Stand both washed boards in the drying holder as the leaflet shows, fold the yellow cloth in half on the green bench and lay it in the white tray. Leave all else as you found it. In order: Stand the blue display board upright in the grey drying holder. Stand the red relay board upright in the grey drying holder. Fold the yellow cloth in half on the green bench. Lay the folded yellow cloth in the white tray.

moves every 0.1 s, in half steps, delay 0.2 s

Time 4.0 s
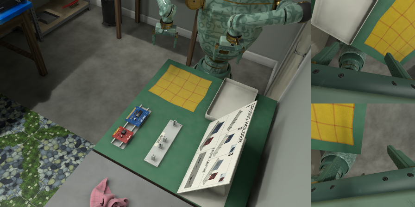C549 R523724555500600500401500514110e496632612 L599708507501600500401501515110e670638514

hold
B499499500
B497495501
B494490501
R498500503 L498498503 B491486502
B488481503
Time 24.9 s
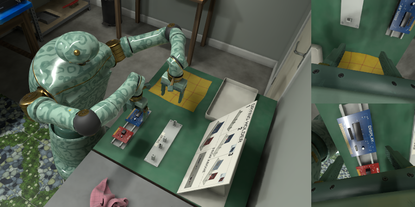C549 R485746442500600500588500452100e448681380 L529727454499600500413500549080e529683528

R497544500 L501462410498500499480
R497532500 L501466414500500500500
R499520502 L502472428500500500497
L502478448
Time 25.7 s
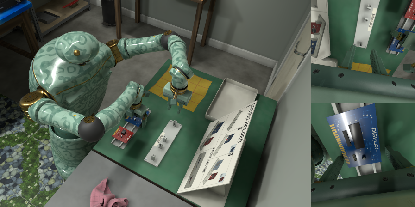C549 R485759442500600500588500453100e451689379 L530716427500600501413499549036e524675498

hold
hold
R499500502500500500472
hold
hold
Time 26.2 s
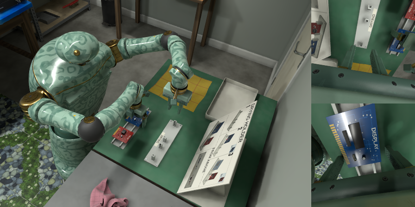C549 R485759442500600500588500452100e451690379 L530716427500600500413500549036e524675498

hold
hold
R498498499500500500490
hold
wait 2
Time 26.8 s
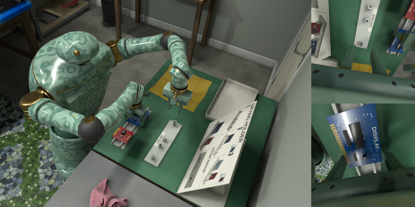C549 R485759441500600500588500452079e451690379 L530716427500600500413500549036e524675498

hold
hold
R499498502 L497496500
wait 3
R499488502 L500498503
R500478500500500497500 L502494507
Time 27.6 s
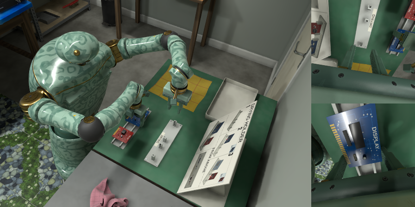C549 R485758442500600500588500452079e451689379 L529716427500600500413500549036e524675498

R508466496496500492500 L501492508498500499500
R519460489491500483500 L499494507
R535464481483500469500
R545470474478500457500
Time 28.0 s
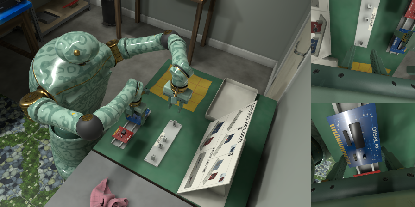C549 R486753441504600498588496452079e450687379 L530715428500600500413501549036e524674499

R550476471474500452500
R555476469472500451500
R555476469472500451500
R555474469471500450500
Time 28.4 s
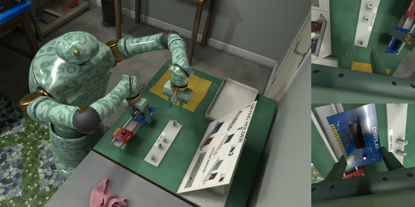C549 R496748435533593482581462456079e448679381 L530715428500600500413501549036e524674499

R553472470471502450500
R552472472472502451500e509490527
R550472471474500449500e514502528
R550470471472500448500
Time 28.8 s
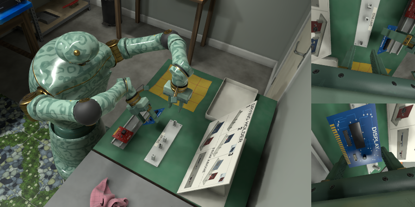C549 R507742429563570465561428467079e448674386 L530715428500600500413501549036e524674499

R548468474471500450500
R547468476471500450500
R545470474472500451500e523538516 Le500500500
R540472475474500455500e525564494
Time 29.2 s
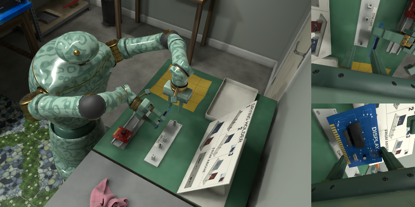C549 R518736423582535455531406483079e451674392 L530715428500600500413501549036e524674499

R528480484481500465500e518558486
R516486489487500477500e510538490
R506492495e505522496
L499498502
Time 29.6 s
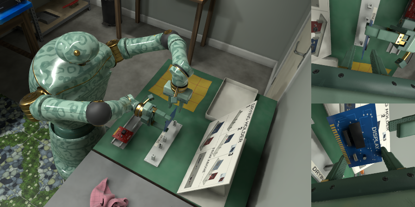C549 R526731419588503452503400498079e455683393 L530715428500600500413501549036e524674499

hold
hold
L499506502
R499498502 L498512503498500496489
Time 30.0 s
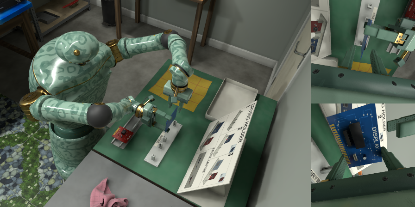C549 R526731418588500452500400500079e456686392 L530715428500600500413501549036e524674499

L498524503
L498534503495500496494
L498538503
L500534503
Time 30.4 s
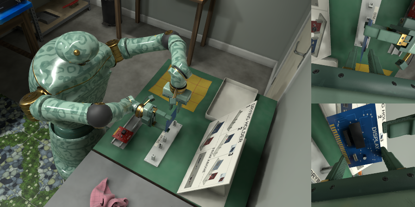C549 R526731418588500452500400500079e456686392 L530719428502600499413503549021e526676501

L500524500
L499514502
L499506502
hold
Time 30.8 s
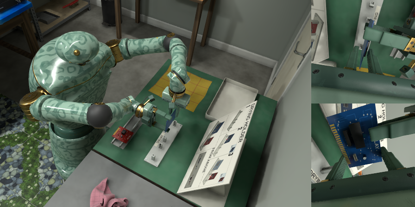C549 R526731418588500452500400500079e456686392 L530725429503600497413504549021e528680502

hold
L497498500498500499478
hold
hold
hold
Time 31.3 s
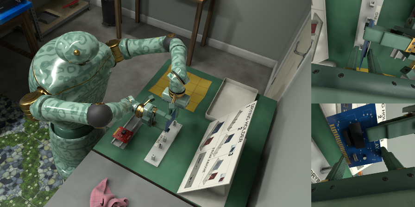C549 R526731418588500452500400500079e456686392 L530726429503600497413504549021e528681503

R497500500502502501500 L501500498501500498500
L500498500
hold
hold
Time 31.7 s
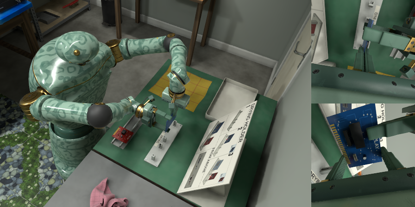C549 R526731418588499452499400500079e456686392 L530726429502600497413503549001e528681502

R499498502500500503523
hold
hold
hold
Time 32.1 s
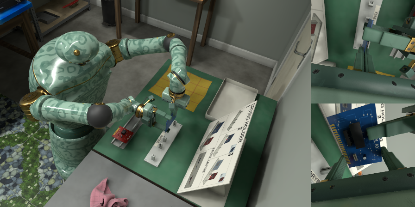C549 R527731418588500452499400500096e456686392 L530726429502600498413503549001e528681502

R493500502
R488500506e502516494
R474500508500500503500e499524479
R457502507505500509500e492516468
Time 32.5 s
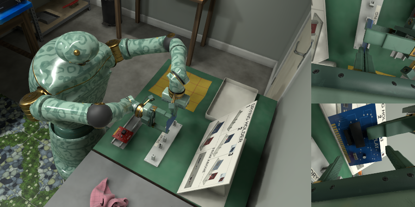C549 R526731419588500452500400500102e456686392 L530726429503600497413504549001e528681502

R442504500512500520500 L499502502497500500500
R431506487520502533500 L500506503496500502500
R426508475524502544500 L504514505495498504500
R421508469526500548500 L504520505492498507500
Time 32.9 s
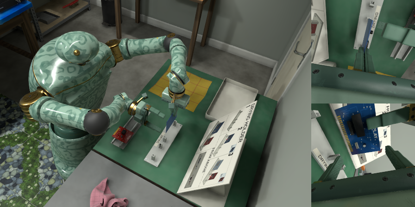C549 R516732419587513452511401493102e454688386 L530726429503600496413505549001e528681503

R417508466528500549500 L505522506491498508500
R416506468529500550500 L505520509492498507500
R418508472529500550500 L504514505494498505500
R420508479529500550500 L500508503495500504500
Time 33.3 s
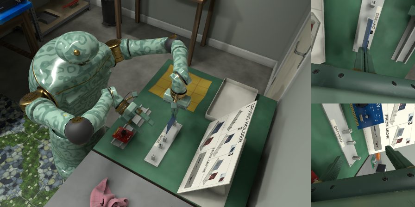C549 R499734413576550458543413476102e443682372 L531731430498600491412503547001e530686506

R427510489529502550500
R439516503528502552500
R448520515530500553500
R454520523531500552500
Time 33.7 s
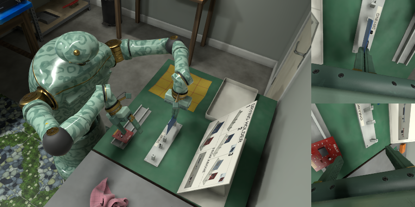C549 R484736409552580471570441460102e428680359 L532733431496599488412502547001e531689509

R456518524530500549503e501520493
R458518525529500548500
R466514521522500540500
R475508516516500528500
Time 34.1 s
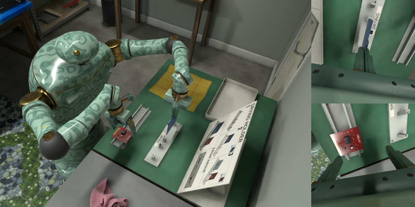C549 R474740413519598490585479452105e426682357 L532733431496599488412502547001e531689509

R485504509509500517500
hold
hold
R499498502
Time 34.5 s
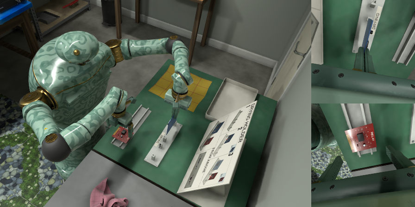C549 R470742415500600500587500451105e427685356 L532733431496599488412502547001e531689509

hold
L497500500
L497506500502500501500
L496510499
L496514499500502503500
L497512500500502503500
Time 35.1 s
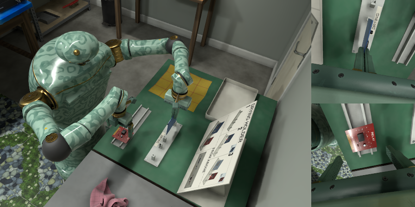C549 R470742416500600500587500451105e427684357 L532733431496599489412502547001e531689509

L500510503
L500508503503500500500
L499506502505500496500
L498504499506500495500
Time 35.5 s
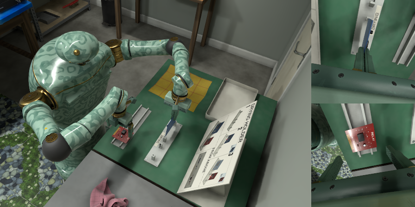C549 R470742416500600500587500451105e427684357 L531736430494599489412500548001e532690509

L497504498509500495500
L498510496509500495500
L497516498508500496500
L497522498505500496500
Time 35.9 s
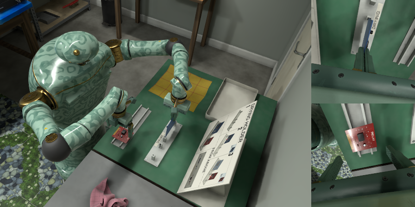C549 R470742416500600500587500451105e427684357 L531737430497600494412500548001e531689506

L497528498505500496500
L497526498
L498518499
L500508500
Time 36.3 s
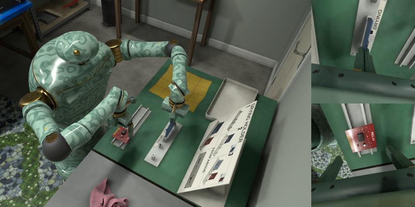C549 R470742416500600500587500451105e427684357 L531742429500600499412500548001e531690503

hold
L500504500
hold
hold
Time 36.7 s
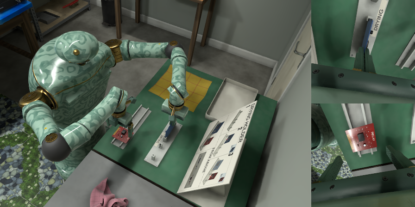C549 R470742416500600500587500451105e427684357 L531744429500600500412500548001e531691502

L499504502500500500521
hold
hold
hold
R499506502500500500497 L498492499
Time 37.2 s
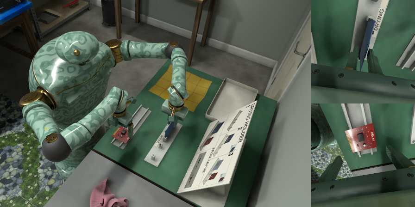C549 R470742416500600500587500451105e427685357 L531745429500600500412500548021e531692502

R500520500500498500500 L500482500
R500536500 L495466496497500500508
R500552500498498499500 L491448488
R500558500498498499500 L484436472497500500505
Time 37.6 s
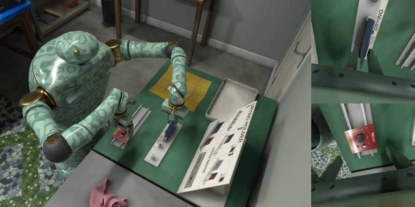C549 R470745416500600500588500452105e428686356 L531743429500600500412500548021e531691502

R500552500 L471434450495500504500
R498538499500500500496 L460438431494500505500
R498524499 L456440420491500505500
R500512500 L454442419489500504504
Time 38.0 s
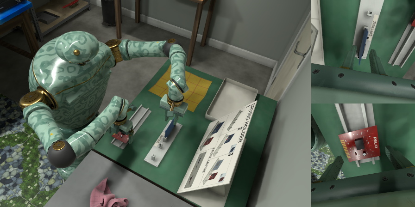C549 R470756416500600500588500452098e430694356 L526730421498600496412500548031e528685497

L454442422489502504500
L462452435492502504500
R497498500 L473468454493500502500
L485482473
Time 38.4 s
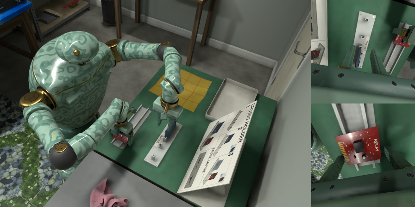C549 R470758415500600500588500452098e430696355 L517718404495599490413500549035e520680483

L495492491497500500500
hold
hold
hold
